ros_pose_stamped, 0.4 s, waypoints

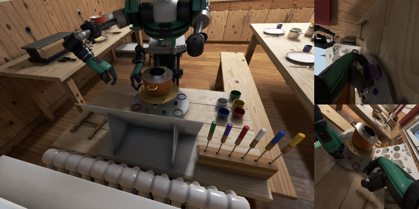R 575 -264 887, -1 -1 -100, 17 99 -1, 22, tips 15 28 124, 23 65 126, 6 65 125, -10 41 66, -22 39 59. L 440 -140 760, 37 44 -82, -76 64 0, 48, tips 15 -14 124, 24 -78 125, 6 -77 125, -10 -43 57, -22 -41 52. Base. Camera 1156 61 1261, -73 -12 -67, -9 99 -7
right_pose: {position: {x: 0.5746, y: -0.2638, z: 0.8871}, orientation: {x: -0.086, y: -0.996, z: 0.005, w: 0.003}}
right_gripper: {position: 0.0218}
right_thumb: {thumb_x: 0.0148, thumb_y: 0.0282, thumb_z: 0.1242}
right_index: {index_x: 0.0232, index_y: 0.0652, index_z: 0.1257}
right_middle: {middle_x: 0.0063, middle_y: 0.0650, middle_z: 0.1248}
right_ring: {ring_x: -0.0099, ring_y: 0.0407, ring_z: 0.0655}
right_little: {little_x: -0.0216, little_y: 0.0390, little_z: 0.0590}
left_pose: {position: {x: 0.4397, y: -0.1399, z: 0.7598}, orientation: {x: -0.402, y: 0.864, z: 0.127, w: 0.275}}
left_gripper: {position: 0.0483}
left_thumb: {thumb_x: 0.0153, thumb_y: -0.0144, thumb_z: 0.1243}
left_index: {index_x: 0.0238, index_y: -0.0781, index_z: 0.1253}
left_middle: {middle_x: 0.0064, middle_y: -0.0774, middle_z: 0.1252}
left_ring: {ring_x: -0.0103, ring_y: -0.0425, ring_z: 0.0569}
left_little: {little_x: -0.0216, little_y: -0.0413, little_z: 0.0517}
base: {forward: 0.0000, left: 0.0000, turn_left: 0.000}

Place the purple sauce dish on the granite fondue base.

right_pose: {position: {x: 0.5742, y: -0.2632, z: 0.8875}, orientation: {x: -0.086, y: -0.996, z: 0.005, w: 0.003}}
right_thumb: {thumb_x: 0.0147, thumb_y: 0.0288, thumb_z: 0.1246}
right_index: {index_x: 0.0229, index_y: 0.0644, index_z: 0.1248}
right_middle: {middle_x: 0.0063, middle_y: 0.0642, middle_z: 0.1247}
right_ring: {ring_x: -0.0099, ring_y: 0.0406, ring_z: 0.0647}
right_little: {little_x: -0.0208, little_y: 0.0386, little_z: 0.0599}
left_pose: {position: {x: 0.4429, y: -0.1316, z: 0.7498}, orientation: {x: -0.405, y: 0.873, z: 0.118, w: 0.247}}
left_gripper: {position: 0.0340}
left_thumb: {thumb_x: 0.0152, thumb_y: -0.0234, thumb_z: 0.1233}
left_index: {index_x: 0.0227, index_y: -0.0721, index_z: 0.1243}
left_middle: {middle_x: 0.0064, middle_y: -0.0725, middle_z: 0.1240}
left_ring: {ring_x: -0.0104, ring_y: -0.0426, ring_z: 0.0560}
left_little: {little_x: -0.0215, little_y: -0.0413, little_z: 0.0517}
base: {forward: 0.0006, left: -0.0002, turn_left: 0.000}
